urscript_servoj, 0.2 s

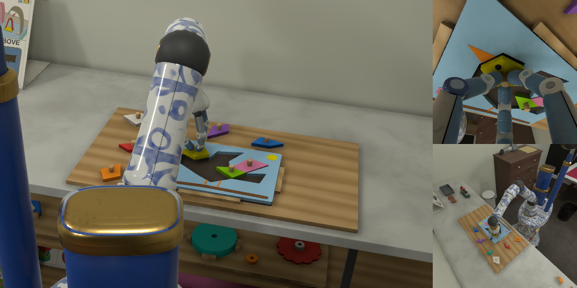R joints 26 35 24 82 -24 77 101, 526 -137 853, -19 -16 -97, -13 -97 19, 9, tips 0 -13 146, 12 6 146, -11 6 146. Torso joints 384. Base. Camera -717 -37 1643, 84 -10 -53, -8 -99 6
servoj([0.4601, 0.6178, 0.4126, 1.4375, -0.4248, 1.3378, 1.7696])
rq_move(238)
set_thumb([0.000, -0.013, 0.146])
set_index([0.012, 0.006, 0.146])
set_middle([-0.011, 0.006, 0.146])
set_torso([0.384])
set_base([0.000, 0.000, 0.0000])

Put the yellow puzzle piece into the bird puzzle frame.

servoj([0.4589, 0.6233, 0.4097, 1.4450, -0.4267, 1.3245, 1.7726])
rq_move(255)
set_thumb([0.000, -0.011, 0.145])
set_index([0.008, 0.005, 0.144])
set_middle([-0.008, 0.004, 0.145])
